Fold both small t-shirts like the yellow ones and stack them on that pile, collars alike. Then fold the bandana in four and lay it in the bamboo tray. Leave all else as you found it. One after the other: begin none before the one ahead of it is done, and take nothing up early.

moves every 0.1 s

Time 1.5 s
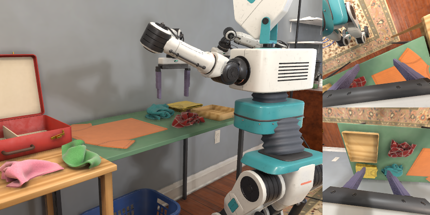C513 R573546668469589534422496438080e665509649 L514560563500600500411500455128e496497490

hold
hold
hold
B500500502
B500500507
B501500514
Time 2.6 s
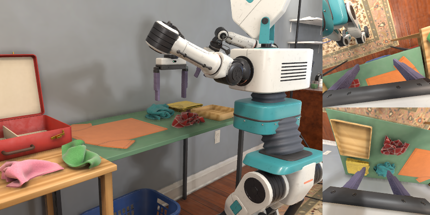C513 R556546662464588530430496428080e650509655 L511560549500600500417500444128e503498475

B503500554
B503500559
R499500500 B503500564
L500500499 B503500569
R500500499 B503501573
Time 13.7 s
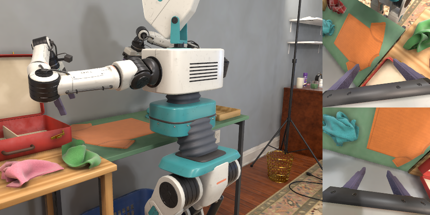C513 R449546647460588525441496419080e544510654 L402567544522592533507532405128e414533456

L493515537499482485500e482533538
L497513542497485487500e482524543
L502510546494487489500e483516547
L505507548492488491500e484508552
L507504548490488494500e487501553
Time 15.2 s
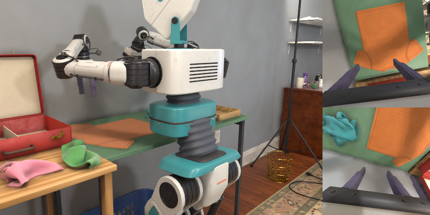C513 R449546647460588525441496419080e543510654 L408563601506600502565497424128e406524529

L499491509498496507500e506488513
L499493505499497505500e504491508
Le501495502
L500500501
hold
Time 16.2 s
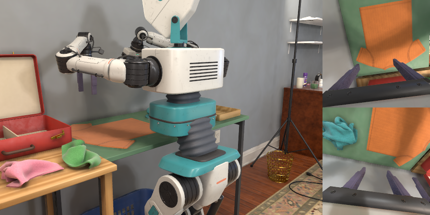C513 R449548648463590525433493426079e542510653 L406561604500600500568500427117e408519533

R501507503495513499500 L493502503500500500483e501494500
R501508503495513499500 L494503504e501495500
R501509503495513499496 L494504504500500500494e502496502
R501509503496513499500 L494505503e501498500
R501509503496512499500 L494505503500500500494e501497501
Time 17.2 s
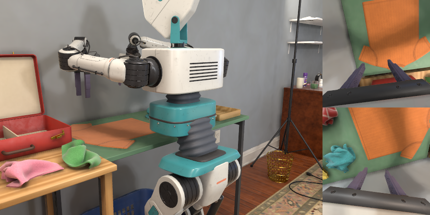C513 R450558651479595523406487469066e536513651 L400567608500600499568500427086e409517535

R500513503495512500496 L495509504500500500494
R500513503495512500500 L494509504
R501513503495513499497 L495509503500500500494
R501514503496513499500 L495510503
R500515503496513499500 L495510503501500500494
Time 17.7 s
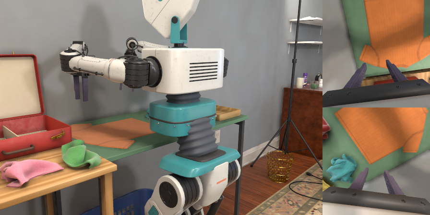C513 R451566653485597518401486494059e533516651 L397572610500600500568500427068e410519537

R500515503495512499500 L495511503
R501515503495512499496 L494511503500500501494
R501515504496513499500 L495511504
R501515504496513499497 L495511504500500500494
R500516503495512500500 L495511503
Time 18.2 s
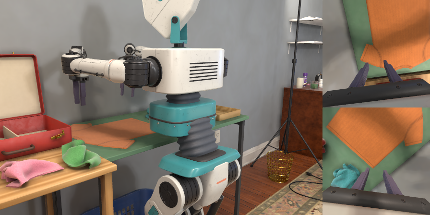C513 R451574655491599512402489519052e531520650 L394579611500600500568500427056e410521539

R500516503495512500500 L495512504500500500494
R500516503495513499500 L496512504
R500516503496513499495 L495512504
R500517503497512499500 L495512503
R501518503498512499497 L495514504500500500496
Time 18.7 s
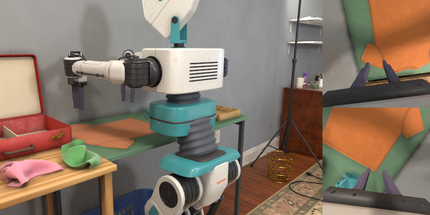C513 R451584656495600506410493542044e529525650 L391585613500600500568500427046e412524541

R500519503498511499500 L496516504
R500520504498511499496 L495518503
R500522504498511499500 L495519504
R500522504498511499497 L496521504500500500496
R500524504498512499500 L496521504
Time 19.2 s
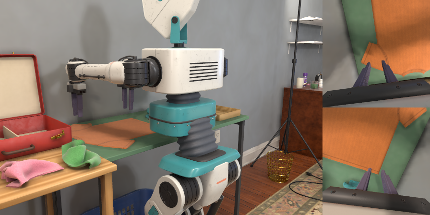C513 R451594658498600503419497559037e527531648 L389595615500600499568499427042e414529545

R499524503499512499497 L496522504
R500524503499511499500 L496523504
R500522503498510500500 L495522503
R500515502499506500500 L497513502
R500505501500502500500 L499504501501500501497
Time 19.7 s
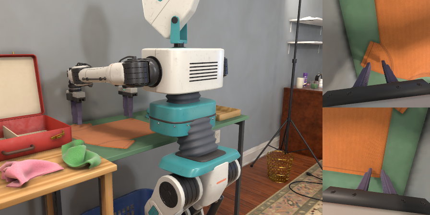C513 R451606660500600500432500573034e525536647 L387605617500600499568499427042e417534549

L500500500501500501497
hold
hold
hold
R500500500 L500501500
R500502500 L500502500
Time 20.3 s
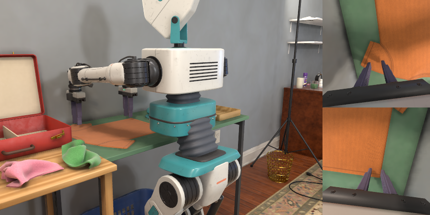C513 R451606660500600500432500573034e525536647 L387606617499600500568500427039e416534548

R500504500 L500503500
R500504500 L500503500
R500504500 L500503500
R500504500 L500503500
R500503500
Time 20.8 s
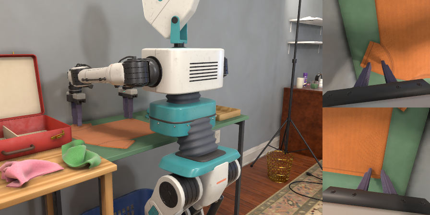C513 R451608660500600500432500573034e525537646 L387607617500600500568500427039e417535548

R500503500 L500501500
R500503500 L500501500
R500503500 L500502500
R500503499 L500502500
R500503499 L500503500
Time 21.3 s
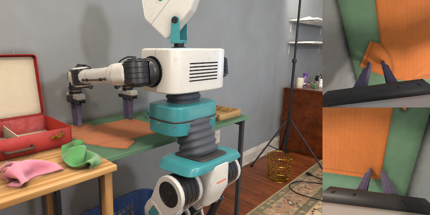C513 R451610660500600500432500573034e525538646 L387608617499600500568500427039e417535548

R500503500 L500503500
R499504500 L500503500
R499503500 L500502500
hold
R500501500 L500501500
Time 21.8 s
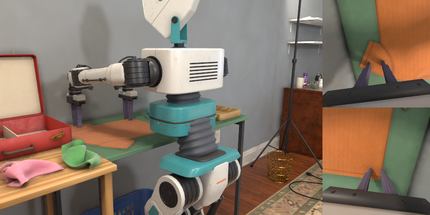C513 R451611660500600500432500573034e525538646 L387609617499600500568500427039e417536548

hold
hold
R500502500
L500502500
R500503500 L500503500
R500504500 L500504500
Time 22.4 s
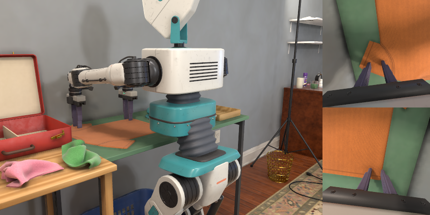C513 R451611660500600500432500573034e525539646 L387610617499600500568501427039e417536548

L500504501
L500504501
L500504500
R500505500
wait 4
R500505500500500500494 L500505500500500500494
R501504499 L501504499
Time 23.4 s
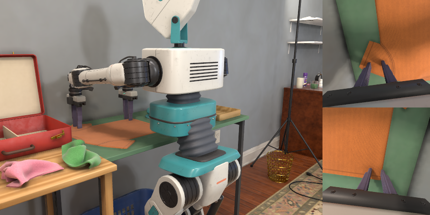C513 R451611660500600500432500573034e525539646 L387611617499600500568501427039e417536548

R501505498500500500490 L502504498499500499490
R502505498 L502504498
R501505499500500500494 L501504498500500500492
R502505499 L502505498
R502505499500500500495 L502505497500500500495
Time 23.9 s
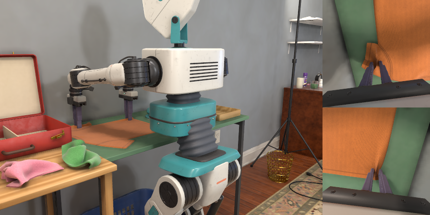C513 R452611658500600500432500573014e526539647 L388611616499600500568501427017e416537547

R502505499 L502505497
R501505499500500500496 L502505497499500499494
R502505498 L502504497
R502505499500500500497 L502505497499500500497
R502505498 L502505497
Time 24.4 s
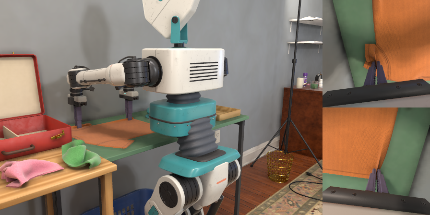C513 R452611658499600500432499573005e527539647 L389611615499600500568501427006e415537545

R502505498 L502505497500500499495
R503505498 L502505496
R503505498 L502504497
hold
L501505498499500500500
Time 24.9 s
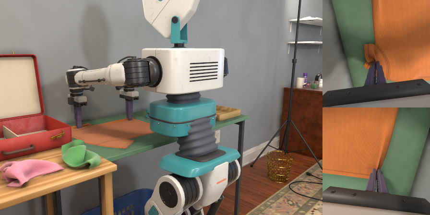C513 R453611657499600500432499573005e528539648 L390611614500600501568501427004e413537543

hold
hold
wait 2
R502500499501500500500 L502496498500499501500
R502496498502500501500 L503488496501499502500
R502492499503501502500 L503482496502500502500
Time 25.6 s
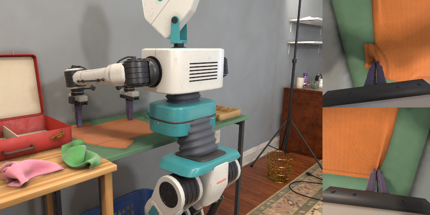C513 R453610657498600502432497573005e529539649 L390608613498600501568503427003e411536540

R503490498503500503500 L505481495503500501500
R503492498503500503500 L505483494503500502500
R503493497503500503500 L506485493502500502500
R504493497504500503500 L508488492502500502500
R504494496505500504500 L509489490504500503500
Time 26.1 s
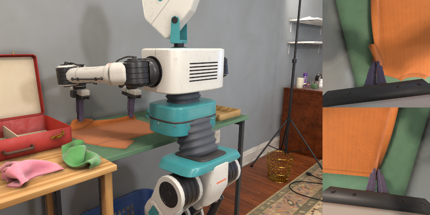C513 R455606655492599509432489573005e535537652 L394600610494600507568509427003e407532531

R505494494506500505500 L511489487504500504500
R506494493506500506500 L513490486504500504500
R507496493506500506500 L515492485504500503500
R508497493505500505500 L515493484504500503500
R507498492505500505500 L514495485504500503500
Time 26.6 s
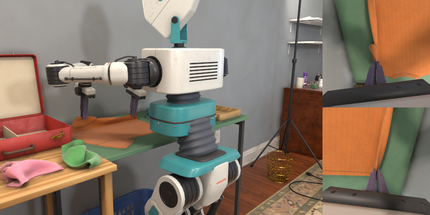C513 R458603652482596520434473571005e544536655 L401594602486598515567521428003e402530517

R507498493506500505500 L513497486503500503500
R507500493506500505500 L513500486503499503500
R506501493505500505500 L513502486504499504500
R506502493505500504500 L513504486504500504500
R506502494505500504500 L512505487504500504500
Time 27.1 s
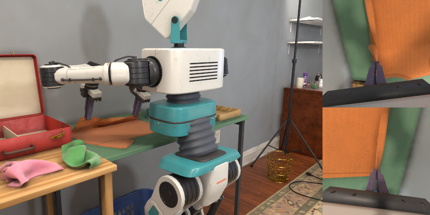C513 R462602648474592529437461567005e549537657 L407594595479595522566530431003e401531507

R506503494505500505500 L511507488504500504500
R506504494505500505500 L512508488504500503500
R506504494505500505500 L511508488504500503500
R505503494506500505500 L510508489504500504500
R505504495506500505500 L510509490503500504500
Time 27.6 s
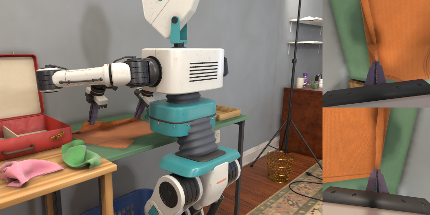C513 R465604644464585539442447562005e553540657 L414598588472591530563541434003e401534500

R505504496505500505500 L509510490503500504500
R504504496505500504500 L508512491504500503500
R503505496505500504500 L508513491504500503500
R503506496505500505500 L507514491504500504500
R504505497505501505500 L507513493504501504500
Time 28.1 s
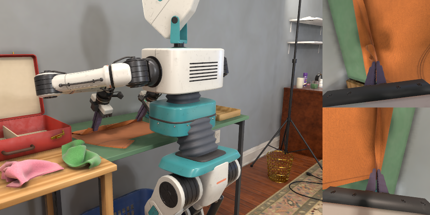C513 R467606642458578546447438557005e555544657 L418604583467587535560549437003e401538496

L504508496
R500501499
hold
hold
L500500500
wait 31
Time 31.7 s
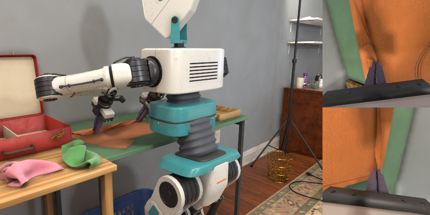C513 R468608642456575549449434555005e555546656 L420607582465585538558552438003e402540494

R502500497 L502500498
R504500495 L504500495
R504500495 L505501494
R504500496500500500503 L504501496500499500514
R503500496 L503500497500499500505
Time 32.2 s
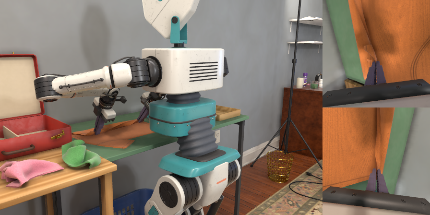C513 R470607639455575549449434555005e555546656 L422607580464585538559552438003e402540494

R502500497500500500507 L503499497500500500510
R502498498 L502498498
R502497499500500500512 L501498499500500500512
R501497500 L501497499
R501497499500500500506 L502497498500500500513
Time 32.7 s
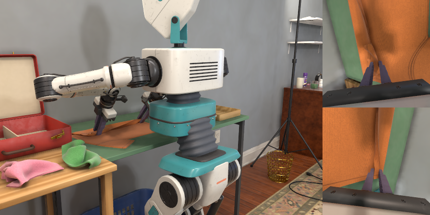C513 R471606639455575549449434555024e555546656 L423606579464585538559552438026e402540493

R501497498 L502498498
R502498497 L502498497
R503499496 L504499495
R505499494 L508499492
R508500492 L511500488e500498498
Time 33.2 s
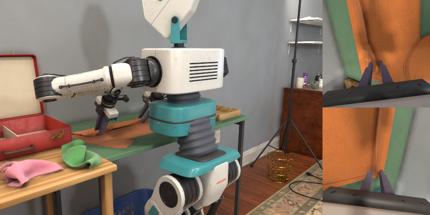C513 R473605636455575549449434555024e555546656 L426605576464585538559552438026e402540492

R510500490e499499500 L511501488
R510500490 L507500493
R508499491
R505500494
hold
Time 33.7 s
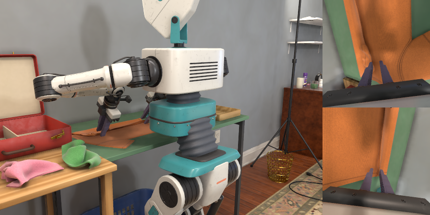C513 R477605632455575549449434555024e555546656 L428605573464585538559552438026e402540492

L500500500
hold
R500499500499500499503 L499499500499500500504
R501493499496500496500 L496493504495500497500
R503486498493500493507 L493487509492500493507
R504483497491500492500 L492485511491501491500
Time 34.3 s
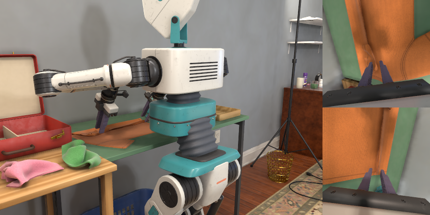C513 R478601631461581543445442560031e555543657 L426601575470590531562543434029e401537494

R504482496491500492503 L492486511490501490510
R504482496491500492500 L492490511490500491500
R504483496491500491500 L492494511491500491500
R505483495491500491500 L493497511492500492500
R505483493491499492500 L492499510494500494500
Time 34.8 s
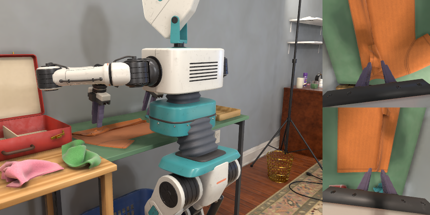C513 R480591628475593528437462568034e554535658 L422597581486598515567520428036e400532502

R506483493491500492500 L492501510495500495500
R507483492492500492497 L492503510495500495500
R508483492492500493500 L492505511494500495500
R509484491492500492496 L492507511494500495503
R509484491492500492500 L492509511494500495500
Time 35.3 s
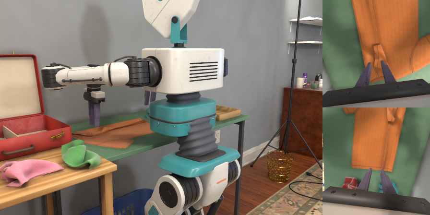C513 R484582624488599512433483572030e553530658 L417600587496600504568505427036e401532511

R508484490492500493500e496486500 L492510509495500495500
R505490494495500495500e500487500 L495507506
R502497498
L500500500500500500500
hold
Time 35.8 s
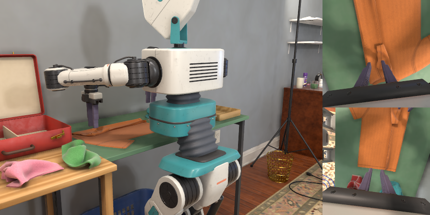C513 R486579622494600506432491573030e552526658 L416602589500600500568500427039e402534515

hold
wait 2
L501504499
L502509498500500501497
L502511497
L502510497
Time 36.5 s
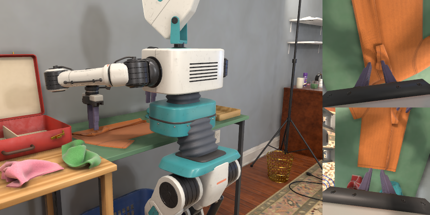C513 R486579622494600506432491573030e552526658 L416605589499600500568500427036e402535515

L502510497
L502510497
hold
L501502500
hold
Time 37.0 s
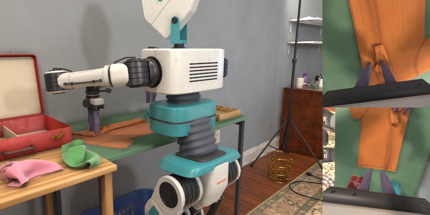C513 R486579622494600506432491573030e552526658 L417609588499600500568500427036e402537514

hold
L501501499500500500493
L501500498500500500490
L502500498500500500490
L502500498500500500490
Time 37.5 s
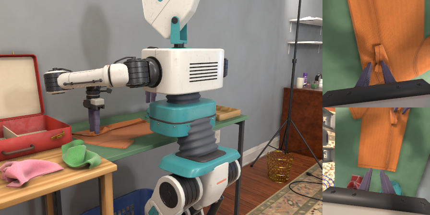C513 R486579622494600506432491573030e552526658 L418609587499600500568500427034e402537514

L502500498500500500490
L502500498500500500490
L502500498500500500490
L502501498500500500492
L502501498
